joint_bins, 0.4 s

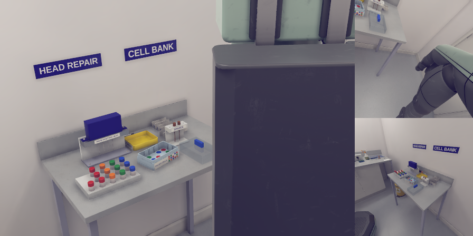R joints 36 15 132 23 -115 -20, 491 -195 269, 0 0 -100, 100 0 0, 81, tips 20 -13 147, 20 121 150, 8 53 90, -13 48 80. Torso joints 697. Base. Camera -553 139 821, 92 4 -40, 3 -100 -4

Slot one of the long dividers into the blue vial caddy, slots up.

128 128 129 128 128 128 178 128 128 128 128 128 128 128 128 128 128 128 128 128 164 128 125
